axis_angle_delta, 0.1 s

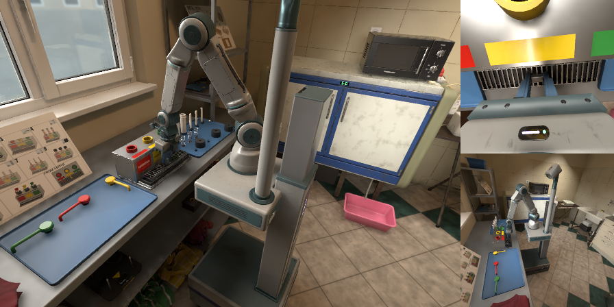R 412 110 862, 16 1 -99, 5 -100 0, 23. Base. Camera -289 776 1483, 41 -74 -52, -86 -51 5

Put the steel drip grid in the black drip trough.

position: 0.0 0.0 -0.9; rotation: 0.36 -0.93 0.08 0.2; gripper: 0.1
base: 0.0 0.0 0.0
